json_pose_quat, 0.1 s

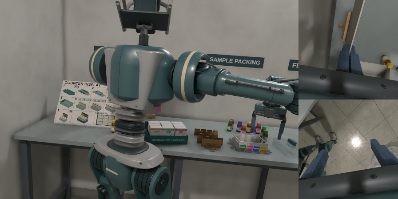R 318 -451 195, -1 0 -100, 0 -100 0, 90. L 640 364 216, -1 0 -100, -87 -50 1, 1. Base. Camera -642 -494 482, 81 54 -21, 57 -82 7
{"right": {"position": [0.318, -0.451, 0.195], "rotation": [0.002, -1.000, 0.000, 0.003], "gripper": 0.090}, "left": {"position": [0.640, 0.364, 0.216], "rotation": [0.001, 0.865, -0.502, -0.005], "gripper": 0.001}, "base": [0.000, 0.000, 0.000]}

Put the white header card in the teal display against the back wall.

{"left": {"position": [0.628, 0.348, 0.241], "rotation": [0.006, 0.868, -0.496, -0.003], "gripper": 0.000}}
